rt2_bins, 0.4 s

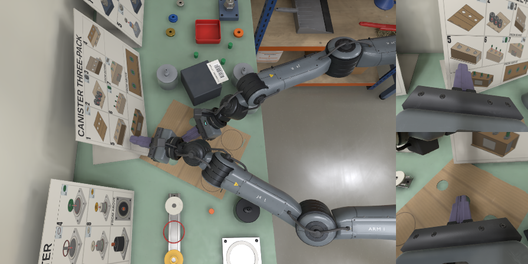R 751 164 26, 60 44 -67, 60 -80 0, 0. L 894 242 113, 95 -1 -31, 0 -100 0, 0. Base. Camera 658 443 954, 6 -32 -95, -96 -27 3

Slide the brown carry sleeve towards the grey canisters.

0 130 128 125 131 124 128 241 133 129 129 128 128 128 255 128 128 128
